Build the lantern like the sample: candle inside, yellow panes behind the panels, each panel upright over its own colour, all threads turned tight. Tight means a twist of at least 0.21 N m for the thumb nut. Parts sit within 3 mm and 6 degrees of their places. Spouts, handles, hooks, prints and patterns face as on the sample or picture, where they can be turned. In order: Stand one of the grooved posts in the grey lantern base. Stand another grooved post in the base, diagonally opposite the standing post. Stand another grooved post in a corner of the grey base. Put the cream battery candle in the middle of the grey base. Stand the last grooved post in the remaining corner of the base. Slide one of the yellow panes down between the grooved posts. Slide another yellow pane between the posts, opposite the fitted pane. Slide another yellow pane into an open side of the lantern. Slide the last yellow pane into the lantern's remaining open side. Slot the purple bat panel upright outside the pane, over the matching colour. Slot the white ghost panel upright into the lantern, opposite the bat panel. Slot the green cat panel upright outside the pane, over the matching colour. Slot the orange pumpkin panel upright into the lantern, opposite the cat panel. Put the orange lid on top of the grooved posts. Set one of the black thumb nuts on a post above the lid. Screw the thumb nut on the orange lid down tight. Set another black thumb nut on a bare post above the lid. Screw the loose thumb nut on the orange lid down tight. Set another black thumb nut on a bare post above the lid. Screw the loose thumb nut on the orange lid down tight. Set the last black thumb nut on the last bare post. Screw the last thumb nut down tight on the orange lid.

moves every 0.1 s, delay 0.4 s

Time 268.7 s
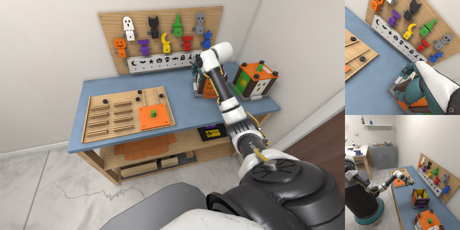C551 R531615405498600506466493594042t515518624i523576625m506575625r490540566l478539559e559607312 E471549

R451515474498489499500
R450516473498489499500
R451515473498489499500
R451515473498489499500
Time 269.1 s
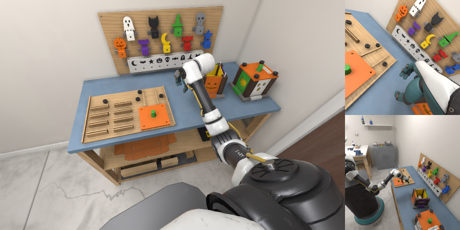C551 R510622394497600505452495588042t515518624i523576625m506575625r490540566l478539559e545616306 E471549

R456514476498490499500
R463514480499492499500
R477514487500495499500
R490514493500497500500
